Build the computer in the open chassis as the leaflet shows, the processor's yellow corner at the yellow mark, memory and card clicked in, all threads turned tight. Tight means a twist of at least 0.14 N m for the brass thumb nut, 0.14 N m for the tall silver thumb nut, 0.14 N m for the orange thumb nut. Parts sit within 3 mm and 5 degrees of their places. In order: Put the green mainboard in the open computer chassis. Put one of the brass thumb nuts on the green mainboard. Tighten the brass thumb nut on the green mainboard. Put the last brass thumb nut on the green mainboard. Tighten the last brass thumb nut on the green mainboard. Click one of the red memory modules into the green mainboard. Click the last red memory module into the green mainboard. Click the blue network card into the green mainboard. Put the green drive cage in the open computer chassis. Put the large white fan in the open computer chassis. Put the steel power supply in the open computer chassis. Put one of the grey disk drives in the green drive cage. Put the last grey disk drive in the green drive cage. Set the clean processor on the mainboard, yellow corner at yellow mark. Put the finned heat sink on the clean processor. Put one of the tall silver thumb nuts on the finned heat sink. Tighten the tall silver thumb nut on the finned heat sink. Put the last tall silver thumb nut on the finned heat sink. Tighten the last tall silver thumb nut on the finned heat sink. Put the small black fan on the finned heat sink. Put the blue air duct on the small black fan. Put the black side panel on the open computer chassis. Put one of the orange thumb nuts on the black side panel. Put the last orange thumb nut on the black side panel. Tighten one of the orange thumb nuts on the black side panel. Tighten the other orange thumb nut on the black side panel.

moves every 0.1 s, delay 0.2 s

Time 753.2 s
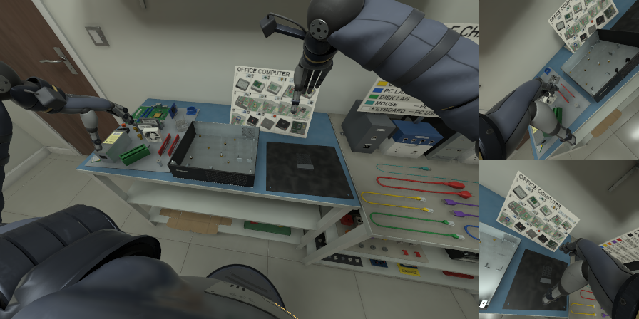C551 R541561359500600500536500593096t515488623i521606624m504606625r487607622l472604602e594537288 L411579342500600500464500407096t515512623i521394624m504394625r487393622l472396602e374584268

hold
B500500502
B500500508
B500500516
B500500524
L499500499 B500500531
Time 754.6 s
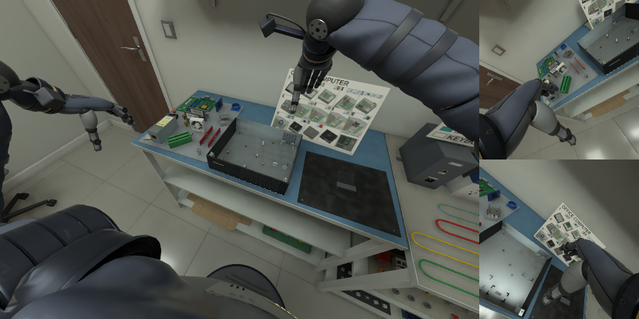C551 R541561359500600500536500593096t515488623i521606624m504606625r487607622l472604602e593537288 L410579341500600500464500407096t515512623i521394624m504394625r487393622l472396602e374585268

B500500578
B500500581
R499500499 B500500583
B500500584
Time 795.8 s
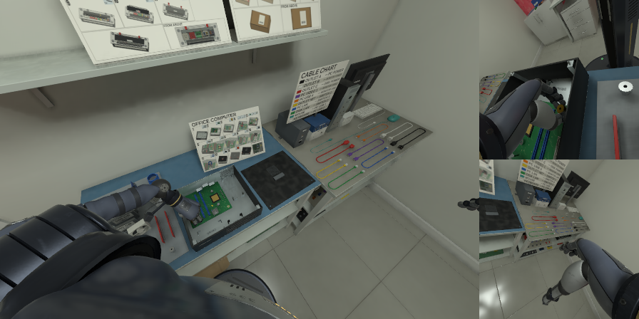C551 R629591279500600500536500593096t515488623i521606624m504606625r487607622l472604602e627552177 L448686317500600500407500537012t515467624i524441625m506439625r490457556l478458551e383600276

hold
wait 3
L499501500501500499500
L499502500502500498500
L499503499502500498500
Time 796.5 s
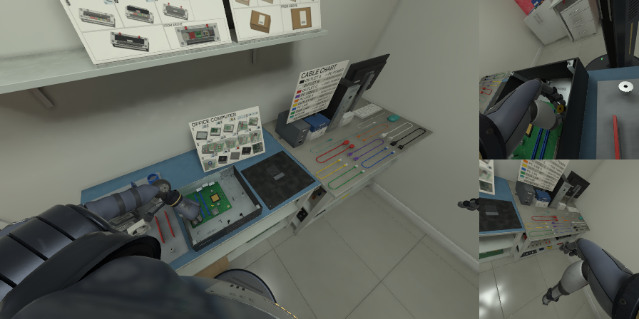C551 R629591279500600500536500593096t515488623i521606624m504606625r487607622l472604602e627552177 L448686317500600501407500537012t515467624i524441625m506439625r490457556l478458551e383600276

L499504499502500498500
L500505500
L500505500
L500504500
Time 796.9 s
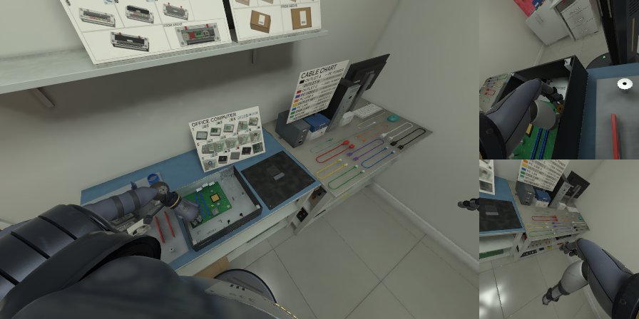C551 R629591279500600500536500593096t515488623i521606624m504606625r487607622l472604602e627552177 L448688317503600503407502537012t515467624i524441625m506439625r490457556l478458551e383600274

L499504500
L499503500
L499502500500500499500t501492498m500503499
Lt501493498i499502499m500502499r500500501
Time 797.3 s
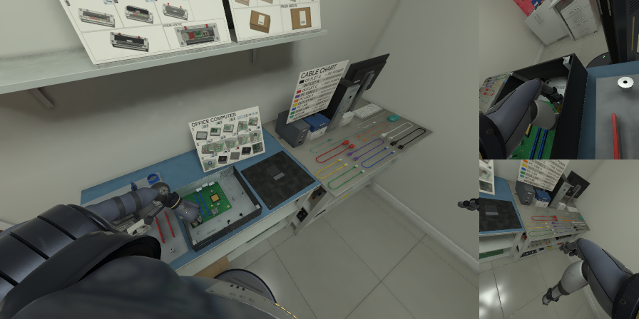C551 R629591280500600500536500593096t515488623i521606624m504606625r487607622l472604602e627552177 L447689317502600503407501537012t515468624i524441625m506440625r490457556l478458551e383601275

Ll501500501
hold
Lt501492498m500503499
Lt501490497i499504499m500504498
Lt501489497
L499502500500502499500t501487496i499505499m500505498
L499502500500512499500t502481493i499508497m500508496
L499501500500524499500r500500499
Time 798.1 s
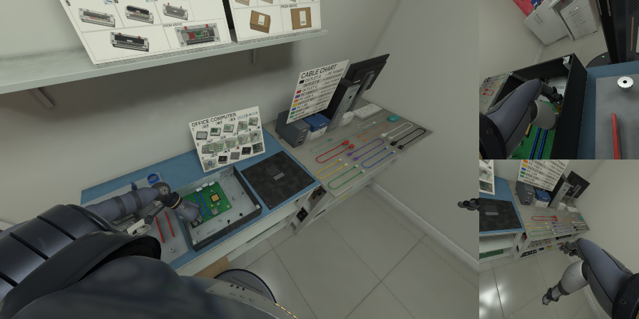C551 R629591280500600500536500593096t515488623i521606624m504606625r487607622l472604602e627552177 L447689317502600503408500539012t515467624i523441625m506440625r490457557l478458552e384601275

L500501500500535499500l500500499
L500501500500542499500t502481493i498509497m499509496
L500501500499544500500t502479492m499510496
R501500499 L500501501499542500500t502478491i498510496
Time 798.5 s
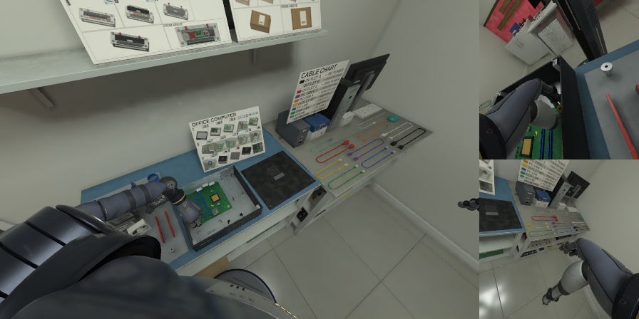C551 R629591279500600500536500593096t515488623i521606624m504606625r487607622l472604602e627552177 L448689317504600502436501577011t516466624i524441625m507440624r490457556l478458551e390605283

L500500501500527500500
hold
Li498511496m499511495
hold
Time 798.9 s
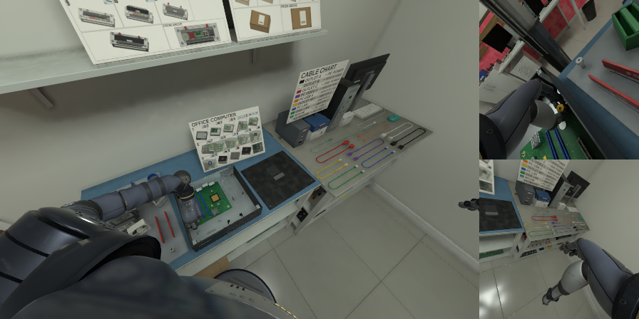C551 R629591279500600500536500593096t515488623i521606624m504606625r487607622l472604602e627552177 L447689317505600500471501596010t516466623i524441625m506440625r490457556l478458551e395607290

Lt501484495i498508498m500508497
R500500500 Lt500495498i499503499m501502499
L500501499500497500500t500501500i500499500m501499500
L500501499501479501500t500502500i500498500m500498500
L500500499503459502500t500502500i500496500m500497500
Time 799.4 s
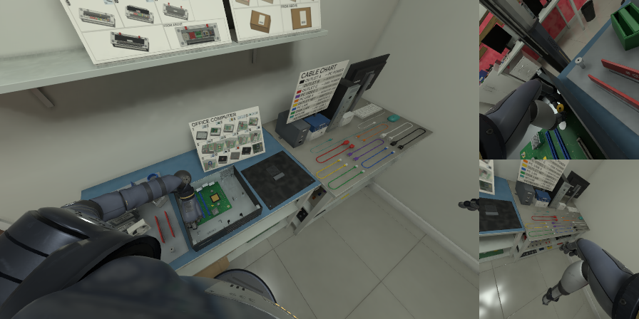C551 R629591279500600500536500593096t515488623i521606624m504606625r487607622l472604602e627552177 L448689317504600500471502596012t515467624i524441625m506440625r490457556l478458551e395607290

R499499500 L500500499503450503500t501503500i500496500m500496500
R499499500 L501499500503449504500
R500500499 L502499500502449504500t500502500r500501502l500501501
L502499500501449504500i500499500m500499500r500502504l500502504
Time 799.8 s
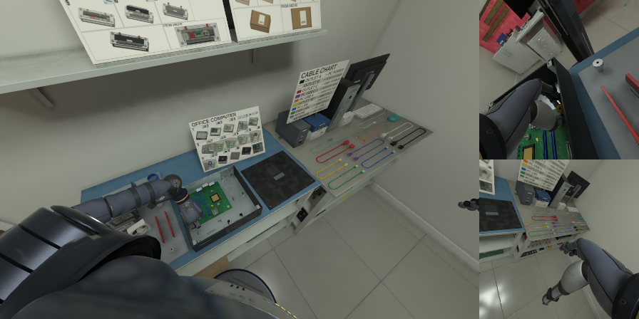C551 R629591279500600500536500593096t515488623i521606624m504606625r487607622l472604602e627552177 L448689317499600504422496563019t516470624i524436625m506436625r490457556l478458551e386603279

R500500501 L501499501501449504500t499502500i500499500r500501503l501503504
R500500501 L501499500500450503500r500503504l501501505e497504460
L500500499499450503500t501502501r500502503e509520447
L499500499499449504500t502502501l501500502
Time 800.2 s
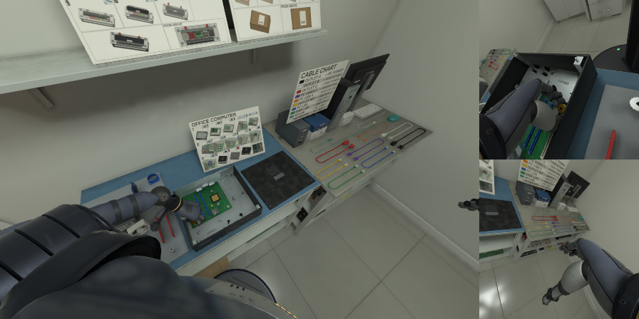C551 R629591279500600500536500593096t515488623i521606624m504606625r487607622l472604602e627552177 L448689317489599501401490493021t514471623i524435625m506434625r490459559l478461554e381600266

L499500498498448503500r500499501l500500501e539539435
L499500499498448503500t503502500r500499501
L498500500497448503500r500499501
L499500502496450502500t501500500r500500502l501500501
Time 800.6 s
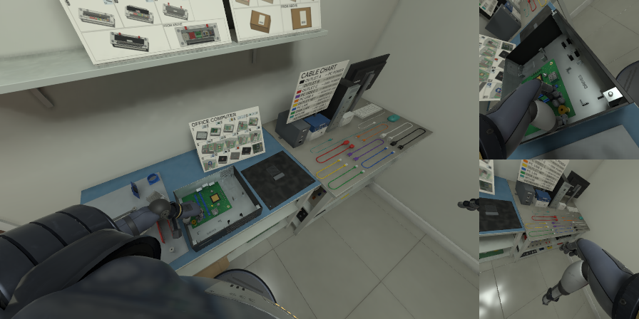C551 R629591279500600500536500593096t515488623i521606624m504606625r487607622l472604602e627552177 L448688317490599488433484427023t515472624i524434625m506434625r490460562l478461557e397615241

L500500502497467501500t499499500r500500502
R500500500 L500500501499487501500i499499500m500499500r500500502l500500501
Lt499500500r500500502l500500501
hold
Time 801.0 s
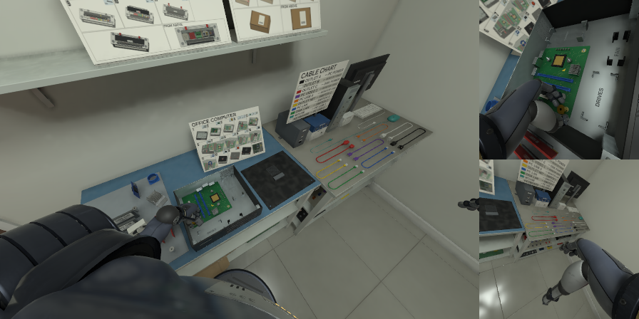C551 R629591279500600500536500593096t515488623i521606624m504606625r487607622l472604602e626552177 L448688317497598479484479403024t516473624i524434625m506434625r490460564l479461558e415624230

hold
hold
Ll500500501
hold
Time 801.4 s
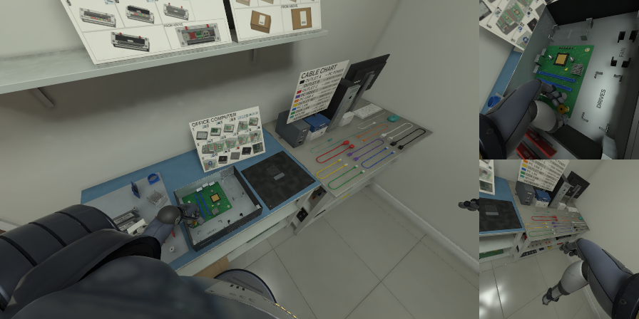C551 R629591279500600500536500593096t515488623i521606624m504606625r487607622l472604602e627552177 L448688317497598479485479403024t515473624i523434625m506433625r490460566l478461559e416624230

hold
hold
R499500501 Lt500495500i500504500m500504500
hold
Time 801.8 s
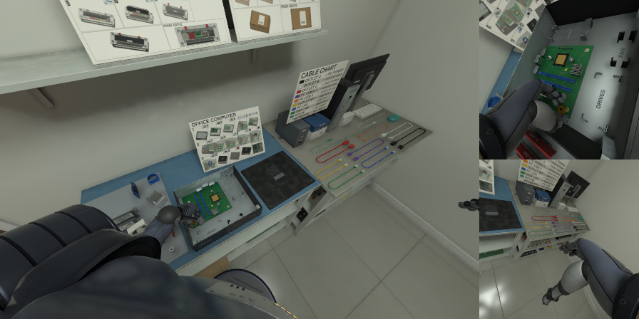C551 R629591279500600500536500593096t515488623i521606624m504606625r487607622l472604602e627552177 L448688317497598479485479403024t515473624i523434625m506433625r490460566l478461560e416624230

Li500504500m500504500
L500500500500504500500t500501500i500504500m500504500
L500500500500525500500t501491498i500503499m500503499r500500499l501500499
L501500500500547500500t502478492i499509497m500508496r500500497l501500497
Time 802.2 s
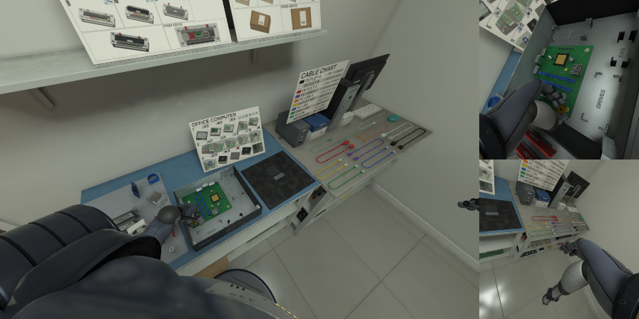C551 R629591279500600500536500593096t515488623i521606624m504606625r487607622l472604602e627552177 L448688317497598479484479403017t515470625i523438625m506438625r490460566l478461560e415624230

L501500500500558500500t504466485i498514494m499513493e435465556
L502500500500560499500t504463481i497517493m499516492r500500497l501500497
R501500500 L502499500500560499500r500500497l501500498e462464567
L502499499500560500500t503464481i497517493m500515493l500500498
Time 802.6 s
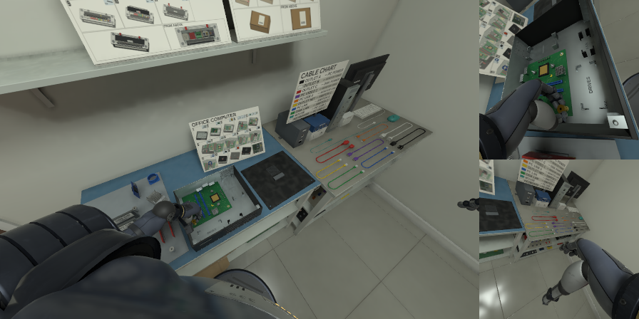C551 R629591280500600500536500593096t515488623i521606624m504606625r487607622l472604602e628552177 L448689317484598486426479436010t516466624i524441624m506441623r490460563l479461557e390611252

L501499499500560500500t502466483i498517493m500514493r500500497l500500498e493483552
L500499499499560499500t502468485i498515494m499512494l500500498
L500500498499560499500t501472488i498512496m499511496r500499497l500499498
L499500498499560500500t500476490i497509496m499509496l500499498
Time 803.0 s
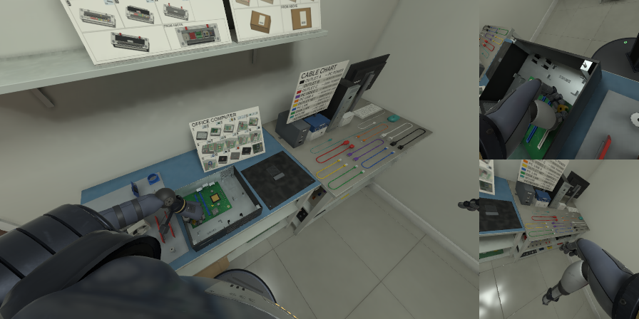C551 R629591279500600500536500593096t515488623i521606624m504606625r487607622l472604602e627552176 L448689317479598504404478517010t516466624i524441624m507441624r490460560l479461555e385602274

R500500501 L499500498499561500500t499479492i498509497m500508497r500499498l500499498
L499500499499557500500t499482493i498507497m500506497r500499498
R500500500 L499500499499535500500t499483494m500507497l500499499
L500500499500512500500r499499499l500499499
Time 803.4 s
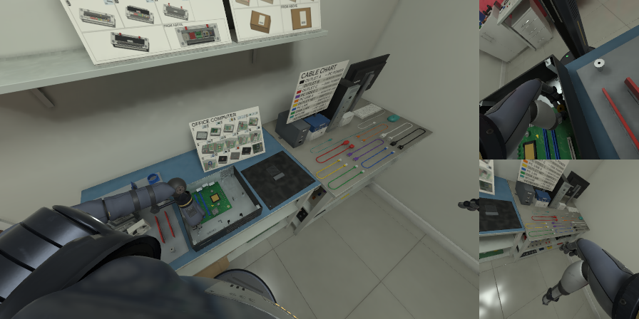C551 R629591280500600500536500593096t515488623i521606624m504606625r487607622l472604602e627552177 L448689316490598519453479586011t516466624i524441624m506440624r490459557l478459552e390604287

Lt500480492i498510497m500509496r499498499
Lt501476490i498511496m500510495
Lt501481493i499508497m500508496
Lt500493498i500503499m500503499r500501500
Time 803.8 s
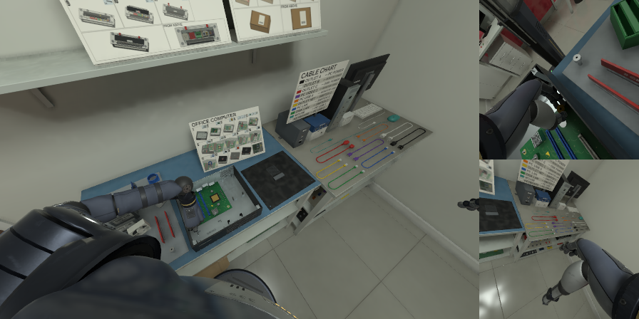C551 R629591279500600500536500593096t515488623i521606624m504606625r487607622l472604602e627552177 L448689316494598520472479594011t515466624i523441624m506440624r490458556l478458551e391604288

L500499500500496500500t500501500i500499500m500499500
L501500500500475500500t500502500i500497500m500497500e495500488
L502500501500453500500t500503500i499496500m500496500
L502500501500442500500
